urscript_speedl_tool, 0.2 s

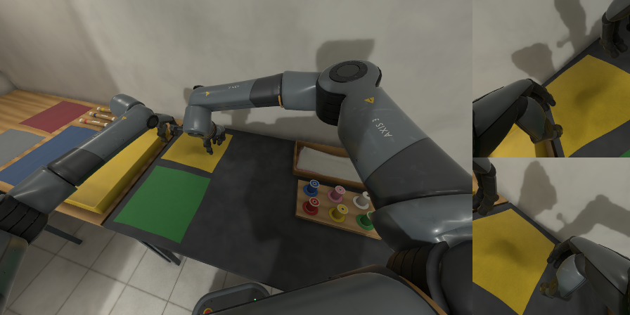R -90 481 491, 1 100 0, 30 0 95, 40, tips 17 18 124, 26 75 124, 6 75 124, -13 40 66. L -276 478 544, 0 100 0, -30 0 -95, 40, tips 17 -19 123, 26 -75 125, 6 -75 125, -13 -40 67. Base. Head -12 48. Camera 554, 0 74 67, 100 0 0

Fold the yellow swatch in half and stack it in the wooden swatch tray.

speedl(in_tool([0.014, 0.078, 0.041, 0.01, -0.01, 0.03]), a=5) # right
rq_move(149) # right
set_thumb([0.000, 0.000, 0.000]) # right
set_index([0.000, 0.000, 0.000]) # right
set_middle([0.000, 0.000, 0.000]) # right
set_ring([0.000, 0.000, 0.000]) # right
speedl(in_tool([-0.015, -0.087, 0.042, 0.02, 0.00, 0.02]), a=5) # left
rq_move(150) # left
set_thumb([0.000, 0.000, 0.000]) # left
set_index([0.000, 0.000, 0.000]) # left
set_middle([0.000, 0.000, 0.000]) # left
set_ring([0.000, 0.000, 0.000]) # left
set_base([0.000, 0.000, 0.00])
set_head([0.00, 0.00])
